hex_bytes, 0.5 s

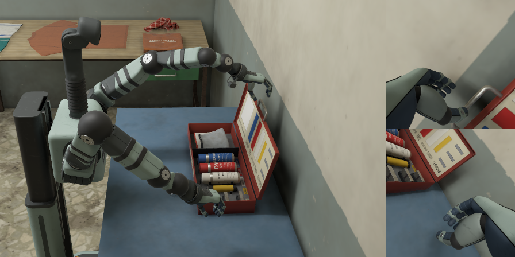R 84 978 1107, 15 99 8, 90 -17 41, 19, tips 12 23 104, 18 55 105, 4 55 106, -11 55 102. L 284 784 1552, 35 94 2, -93 35 -7, 40, tips 12 -13 104, 18 -65 105, 3 -66 105, -11 -66 103. Base. Camera 1132, 1 52 86, 100 -3 0

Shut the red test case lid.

800800800800800800C238008008008008008008008008008008008007FE80C891800800800A9B80678D7F380085B7FA8008497FA80084F7F4800800800
